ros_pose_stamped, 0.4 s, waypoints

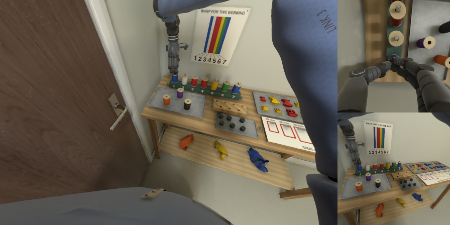R 850 183 126, -4 -12 -99, -100 3 4, 8, tips 0 -17 175, 15 10 176, -15 18 177. Base. Camera 130 21 540, 63 18 -76, 28 -96 0
pose: {position: {x: 0.8503, y: 0.1831, z: 0.1258}, orientation: {x: 0.696, y: -0.715, z: 0.028, w: 0.057}}
gripper: {position: 0.0078}
thumb: {thumb_x: 0.0000, thumb_y: -0.0166, thumb_z: 0.1746}
index: {index_x: 0.0152, index_y: 0.0095, index_z: 0.1759}
middle: {middle_x: -0.0152, middle_y: 0.0179, middle_z: 0.1765}
base: {forward: 0.0000, left: 0.0000, turn_left: 0.000}

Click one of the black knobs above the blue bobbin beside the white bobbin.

pose: {position: {x: 0.8485, y: 0.1828, z: 0.1341}, orientation: {x: 0.696, y: -0.715, z: 0.030, w: 0.057}}
gripper: {position: 0.0004}
thumb: {thumb_x: 0.0000, thumb_y: 0.0082, thumb_z: 0.1628}
index: {index_x: 0.0152, index_y: -0.0084, index_z: 0.1677}
middle: {middle_x: -0.0152, middle_y: -0.0044, middle_z: 0.1680}
base: {forward: 0.0001, left: 0.0000, turn_left: 0.000}
